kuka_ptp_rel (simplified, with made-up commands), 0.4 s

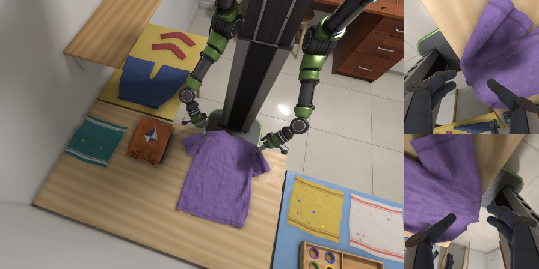R joints 20 -25 85 60 -56 102, 270 -164 85, -6 33 -94, -86 -49 -12, 55, tips 0 -37 146, 12 35 147, -12 36 147. L joints 10 -26 85 62 -48 107, 270 136 85, -6 -33 -94, 86 -50 12, 55, tips 0 37 146, 12 -36 147, -12 -35 147. Torso joints 844. Base. Camera 727 -52 1081, -39 -11 -91, -30 95 1

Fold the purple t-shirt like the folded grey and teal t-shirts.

R: PTP_REL {A1 -1.84, A2 1.50, A3 7.71, A4 -5.29, A5 -10.12, A6 1.46}
R: GRIP(55.9)
L: PTP_REL {A1 0.37, A2 1.54, A3 7.75, A4 -6.41, A5 -12.01, A6 1.13}
L: GRIP(55.9)
